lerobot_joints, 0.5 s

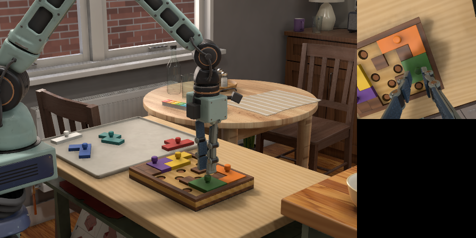R joints 35 31 -1 105 0 44 -30, 422 -287 87, 0 -1 -100, -11 -99 1, 25. Torso joints 380. Base. Camera -434 -1195 578, 62 73 -29, 76 -65 -1
{"j1.pos": 35.3, "j2.pos": 31.2, "j3.pos": -0.9, "j4.pos": 104.7, "j5.pos": 0.3, "j6.pos": 43.7, "j7.pos": -29.9, "grip.pos": 18, "t1.pos": 379.7, "forward.pos": 0.0, "left.pos": 0.0, "turn_left.pos": 0.0}

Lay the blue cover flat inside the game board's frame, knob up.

{"j1.pos": 24.7, "j2.pos": 22.8, "j3.pos": -1.6, "j4.pos": 118.4, "j5.pos": 1.0, "j6.pos": 38.7, "j7.pos": -14.1, "grip.pos": 24, "t1.pos": 379.7, "forward.pos": -0.1, "left.pos": -0.1, "turn_left.pos": 0.0}
